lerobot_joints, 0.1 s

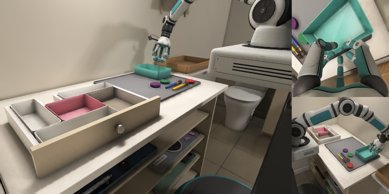R joints 28 57 65 19 68 55, 667 -234 903, 0 33 -94, -1 -94 -33, 34, tips 0 -25 146, 24 -8 147, 15 21 147, -15 20 147, -24 -7 146. Torso joints 694. Base. Camera -16 703 1103, 59 -71 -38, -76 -65 4
{"j1.pos": 27.7, "j2.pos": 56.8, "j3.pos": 65.0, "j4.pos": 18.6, "j5.pos": 68.2, "j6.pos": 54.6, "grip.pos": 22, "thumb_x.pos": 0.0, "thumb_y.pos": -25.0, "thumb_z.pos": 146.2, "index_x.pos": 24.1, "index_y.pos": -7.7, "index_z.pos": 146.8, "middle_x.pos": 14.6, "middle_y.pos": 20.5, "middle_z.pos": 146.5, "ring_x.pos": -14.8, "ring_y.pos": 20.2, "ring_z.pos": 146.8, "little_x.pos": -24.3, "little_y.pos": -7.2, "little_z.pos": 146.2, "t1.pos": 694.1, "forward.pos": 0.0, "left.pos": 0.0, "turn_left.pos": 0.0}

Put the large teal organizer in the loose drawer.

{"j1.pos": 27.9, "j2.pos": 57.9, "j3.pos": 64.1, "j4.pos": 18.4, "j5.pos": 67.8, "j6.pos": 54.3, "grip.pos": 22, "thumb_x.pos": 0.0, "thumb_y.pos": -25.5, "thumb_z.pos": 146.1, "index_x.pos": 24.2, "index_y.pos": -7.8, "index_z.pos": 146.8, "middle_x.pos": 14.7, "middle_y.pos": 20.6, "middle_z.pos": 146.5, "ring_x.pos": -14.6, "ring_y.pos": 20.7, "ring_z.pos": 146.8, "little_x.pos": -24.4, "little_y.pos": -7.3, "little_z.pos": 146.2, "t1.pos": 694.2, "forward.pos": -0.2, "left.pos": 0.0, "turn_left.pos": 0.0}
